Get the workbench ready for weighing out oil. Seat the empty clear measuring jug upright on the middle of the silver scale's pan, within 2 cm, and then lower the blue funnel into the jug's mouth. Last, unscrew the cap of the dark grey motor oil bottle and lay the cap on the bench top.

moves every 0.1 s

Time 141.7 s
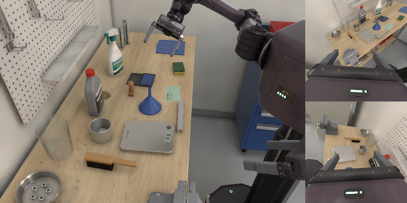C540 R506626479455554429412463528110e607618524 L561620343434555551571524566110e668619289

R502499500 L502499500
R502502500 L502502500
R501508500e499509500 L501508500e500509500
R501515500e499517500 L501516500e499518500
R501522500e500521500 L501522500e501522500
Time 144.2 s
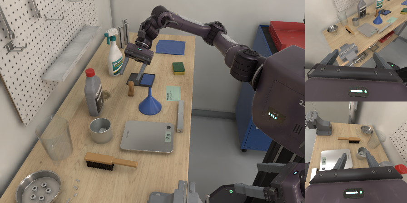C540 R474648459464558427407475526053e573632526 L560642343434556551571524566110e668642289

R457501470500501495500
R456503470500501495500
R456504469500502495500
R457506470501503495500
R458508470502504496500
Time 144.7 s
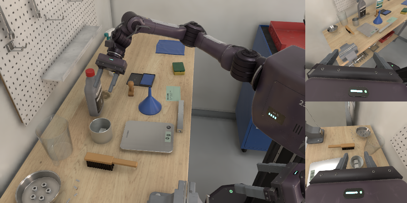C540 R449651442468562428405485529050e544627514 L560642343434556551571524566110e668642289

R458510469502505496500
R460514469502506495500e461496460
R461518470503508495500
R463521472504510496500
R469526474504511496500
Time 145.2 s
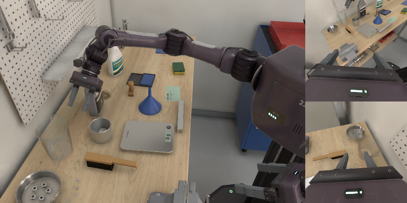C540 R427662426466569436409492540050e524626492 L560642343434556551571524566110e669642289

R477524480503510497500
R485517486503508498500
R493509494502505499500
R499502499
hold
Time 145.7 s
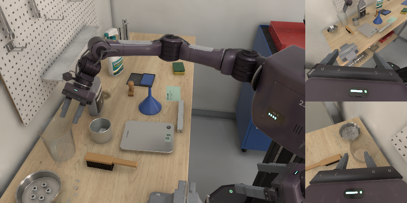C540 R421669421462572442413494549050e519626483 L561642343434555551571524566110e669642289

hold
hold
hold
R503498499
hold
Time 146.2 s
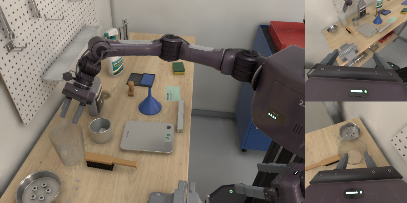C540 R421668421462572442413494549050e519626483 L560642343434556551571524566110e669642289

R503498500
hold
hold
R498492502500505499500
R495484505500509498500
R493478507500513497500
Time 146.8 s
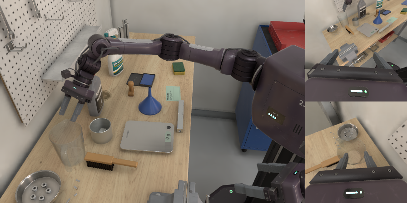C540 R420665422460573444416495555050e519625482 L560642343434556551571524566110e669642289

R492477508500516497500
R494483508500517496500
R498492509499518496500
R504504509499518496500
R509515508498516496500
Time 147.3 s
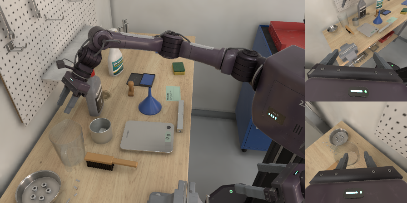C540 R417660427449576458438502578050e519624483 L561642342434555551571524566110e669642289

R511519506498513496500
R511519504499509497500
R508512502499505499500
hold
hold
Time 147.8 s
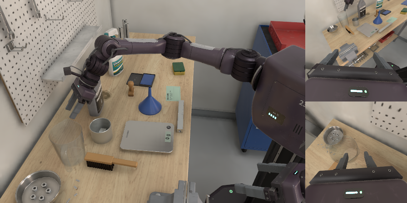C540 R421668429447577464451506587050e522627489 L560642343434556551571524566110e669642289

hold
R498501498500496501500
R494503497499491502500
R491506496498487502500
R489507495497485503500
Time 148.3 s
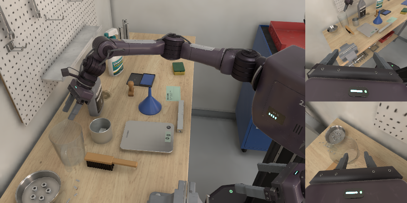C540 R418669427450575457441506580050e521628486 L561642343434555551571524566110e669642289

R488509494497485503500
R488510493497486503494
R488514488498490503500
R488518484
R490519484500499501500
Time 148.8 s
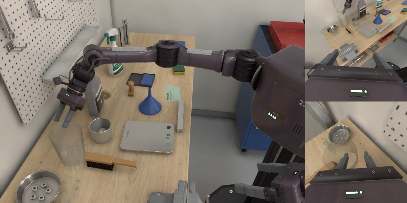C540 R410677422457571444425507566044e515628471 L560642343434556551571524566110e669642289

R492515487
R497507493
hold
hold
R504499501500500500460
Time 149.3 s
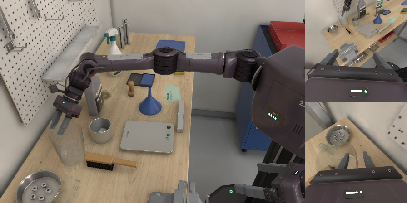C540 R407681419457571444425506566044e513628462 L561642343434555551571524566110e669642289

R503500500500500500460
R503499499500500500460
hold
R504499500500500500462
R504499500
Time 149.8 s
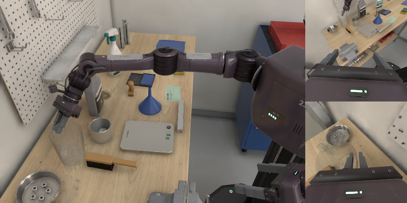C540 R407682419457571444425506566009e513628461 L560642343434555551571524566110e669642289

hold
hold
R503497500
R504487500
R504476499
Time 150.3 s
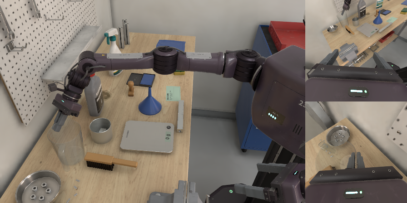C540 R407678419457571444425506566006e513627461 L560643343434556551571524566110e669642289

R504472500
R505474500
R504484500
R504494500
hold
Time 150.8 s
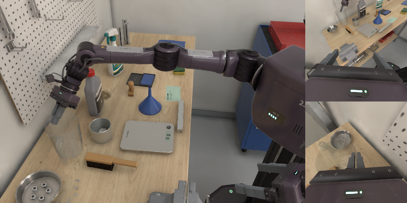C540 R407670419457571444425506566006e513622459 L561642343434555551571524566110e669642289

hold
hold
hold
R508493502500502500500e500504508
R511486505500503500500
R513482509499504500500
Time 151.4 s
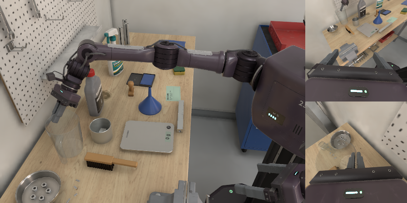C540 R408668420456571446426506568006e514624465 L560643342434555551571523566110e669642289

R518475512499505499500
R524466517500507499500
R532464519500508500500
R540469521499508500500
R546479521499506500500
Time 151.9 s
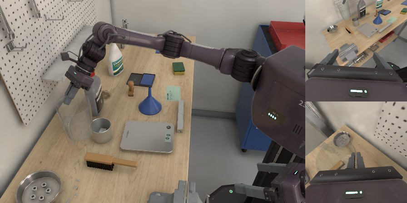C540 R422652429448571452437506577006e523626490 L561642343434555551571524566110e669642289

R549488519500504500500
R550497517
R551505516
R552511514
R552515512
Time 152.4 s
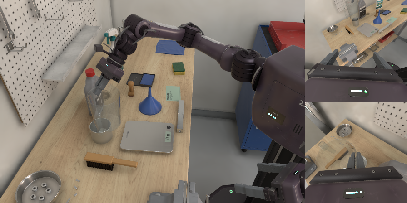C540 R449652439446571455440505580006e543626513 L560642343434555551571524566110e668642289

R551520510499497499500
R550524509500496499500
R549525509500496499500
R547527509499496499500
R535529506499497500500
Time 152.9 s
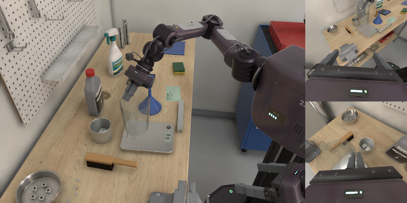C540 R475665445449571452436506577006e569623525 L561642343434555551571524566110e668642289

R520531503500498500500
R508527501
R502519500500499499536
R501510500
R502502501
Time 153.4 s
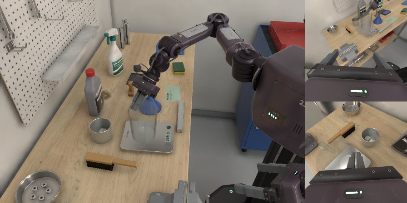C540 R480677445450571451434506575006e574621526 L560642343434556551571524566110e668642289

R503501501
hold
hold
hold
hold
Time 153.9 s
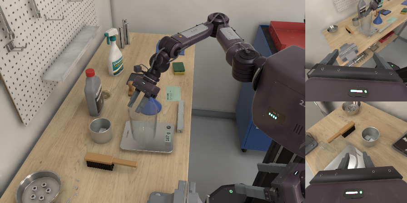C540 R480678446450571451435506575042e574621526 L561642343434555551571524566110e668642289

hold
hold
R507491506e508502502
R513481513500500501514e519502503
R517472520e528499504
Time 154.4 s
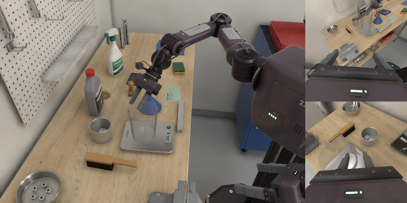C540 R482674448450571451435506575042e578622527 L560642343434556551571523566110e668642289

R517467527501501501500e530498503
R510468535503502502500e525498500
R501471540504502503500
R499479546506501501500
R503489548507499499500
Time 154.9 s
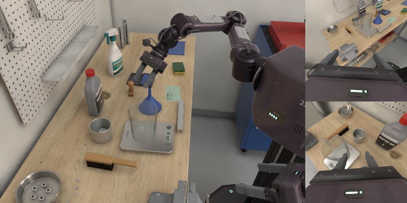C540 R486659468446572457436499577056e592619527 L561642343434555551571524566110e668642289

R512504546508496496500
R520518542509494492500e509486497
R524528533508492490500
R525533524507492490500
R522529516506493491500
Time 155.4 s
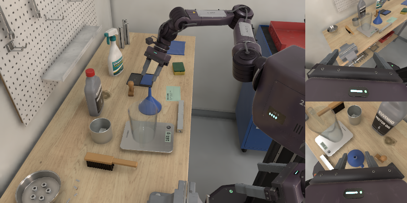C540 R496669488462585463427498569056e598612525 L561642343434555551571524566110e668642289

R516521510504495494500
R509510505502497497500
hold
R502499500
hold
R501501499500500500490
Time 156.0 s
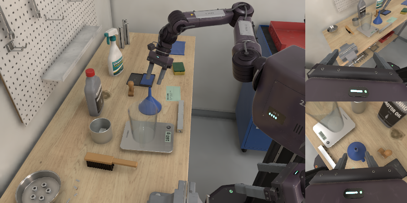C540 R500675491469588464424500565056e597610525 L561642343434555551571524566110e668642289

R498509495
R494518491
R492525489500501500500
R492527489e485511503
R493524490
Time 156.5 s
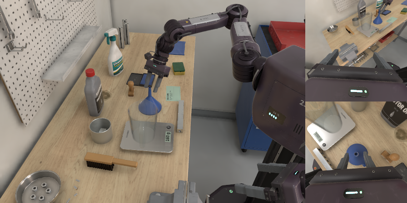C540 R497685487469588464424500565046e592613526 L561642343434555551571524566110e668642289

R495519492
R498511495
hold
hold
R502498500500500500460
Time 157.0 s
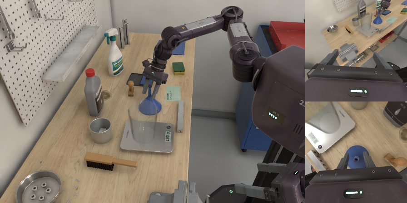C540 R495691484469588464424500565046e589614527 L561642343434555551571524566110e668642289

R502499500500500500460
R501499500500500500460
R501499500
R501499500500500500460
R502499500500500500473
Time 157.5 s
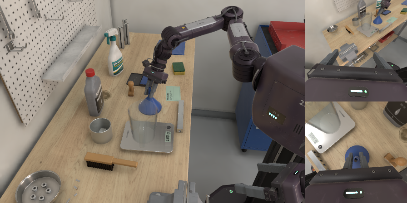C540 R495691485469588464424500565018e588614526 L561642343434555551571524566110e668642289

hold
hold
R501497500
R501486500
R501475500
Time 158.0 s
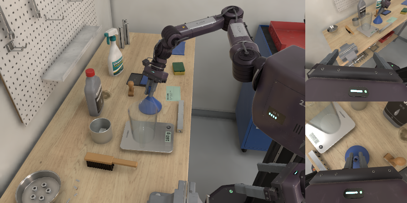C540 R495689485469588464424500565017e589614526 L560642343434556551571524566110e668642289

R502471500
R502473499e502498500
R501484499
hold
R501499500
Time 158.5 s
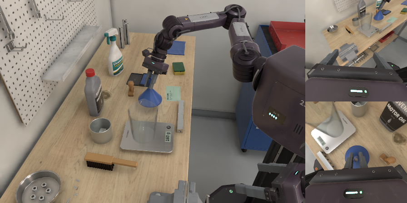C540 R495678484469588464424500565017e590613526 L561642343434555551571524566110e668642289

hold
R501498500499500500500 L501499502501500500460
R499494500496502499500 L496498510504500500460
R497488500493503497500 L489498520509501499460
R494482500489505495500 L482497530514501497500
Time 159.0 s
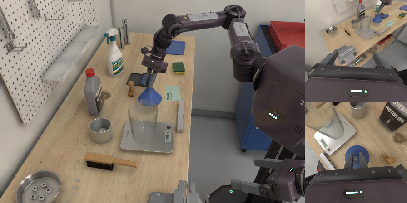C540 R494676484470587460426506567017e589613526 L558642347435552555572518567110e664644289

R492478500486507493500 L478496537517501497500
R491476499485507493500 L477495541518502497460
R492475498484507494500 L477494541519502497466
R493474497484507494500 L477494540519501497500
R494474496484506494500 L478495540518501497500
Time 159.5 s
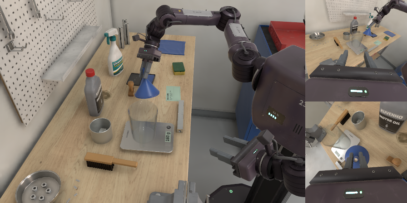C540 R489663484474576440438534570017e584615526 L544640369440535572574490567050e644655292

R494474495484506494500e489510501 L478494540519501498500
R493474493484506494500 L477494540519501498500
R494474492483505494500 L476494539519501497500
R495474491483505494500 L477494539519501497500
R495474490483505495500 L477494539519501497500
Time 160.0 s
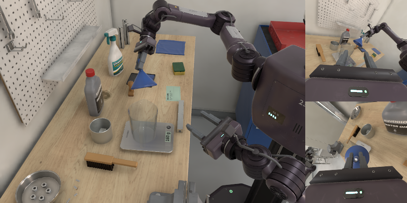C540 R485650480474557422451562561017e580620527 L531637391444511582574463556050e627667304

R496474489483505495500 L477494538519501497500
R497474488483504495500 L477494538519501497500
R498474487483504495500 L477494538518501498500
R498474485482504495500 L476494537519501498500
R498474484482503495500 L476494536519501497500
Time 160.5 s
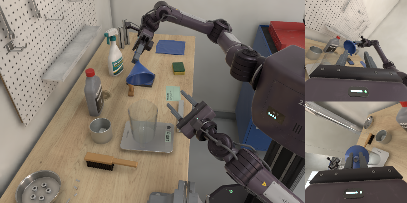C540 R482636473472532409463583541017e579632527 L517634413446485583572442537050e614679323

R499474483482502495500 L477494536518501497500e481515546
R500474482482502495500 L479495534517501497500
R500475481483502495500 L483496527514501498500
R501475480483502495500 L488496518511500499500
R502475479483502495500 L494498508
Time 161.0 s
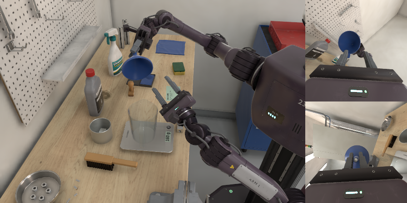C540 R480623464470503405473595512017e576649524 L506631430447465577570430517050e607684344

R503476480483501495500e492533487 L500499502
R502481484486500496500 L502499499500500500500
R502487489490500498500
R502493494495500499500
hold
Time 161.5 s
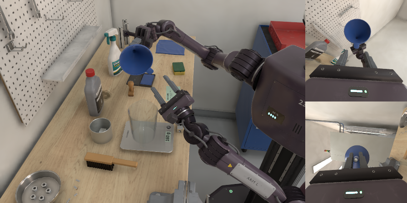C540 R480614456469485406479597491017e574661519 L505631430447464577569430516050e606684345

hold
hold
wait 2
L503499499
hold
L503499499
